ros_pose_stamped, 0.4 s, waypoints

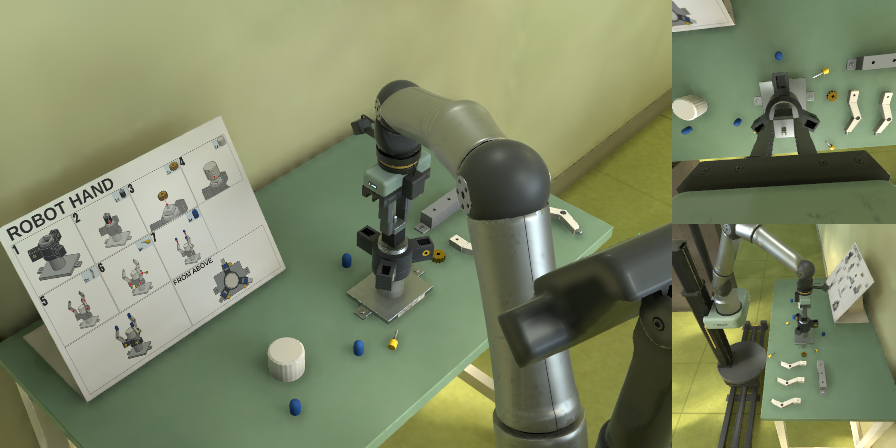R 500 -248 166, 0 0 -100, -1 -100 0, 27. Base. Camera -166 577 1073, 53 -54 -65, -72 -70 0
pose: {position: {x: 0.4998, y: -0.2481, z: 0.1663}, orientation: {x: 1.000, y: -0.004, z: 0.000, w: 0.001}}
gripper: {position: 0.0273}
base: {forward: 0.0000, left: 0.0000, turn_left: 0.000}

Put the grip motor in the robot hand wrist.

pose: {position: {x: 0.4998, y: -0.2481, z: 0.1571}, orientation: {x: 1.000, y: -0.004, z: 0.000, w: 0.001}}
gripper: {position: 0.0000}
base: {forward: 0.0000, left: -0.0002, turn_left: 0.000}
